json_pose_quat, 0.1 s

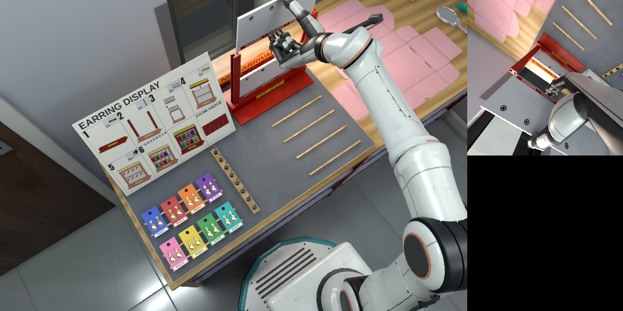R 747 -233 373, 100 0 -1, -1 3 -100, 116, tips 21 -1 177, 34 136 179, 9 136 178, -14 61 80, -31 60 72. Base. Camera 259 244 1096, 30 -20 -93, -56 -83 0
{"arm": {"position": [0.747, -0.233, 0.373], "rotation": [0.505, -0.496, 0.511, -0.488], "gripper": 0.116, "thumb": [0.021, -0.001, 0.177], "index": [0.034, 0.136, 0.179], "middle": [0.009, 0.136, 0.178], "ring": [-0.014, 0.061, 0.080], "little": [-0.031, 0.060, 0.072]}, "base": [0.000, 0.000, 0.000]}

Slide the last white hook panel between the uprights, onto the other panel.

{"arm": {"position": [0.746, -0.235, 0.368], "gripper": 0.101, "thumb": [0.022, 0.030, 0.178], "index": [0.033, 0.120, 0.180], "middle": [0.009, 0.119, 0.178], "ring": [-0.014, 0.062, 0.079], "little": [-0.030, 0.059, 0.072]}}
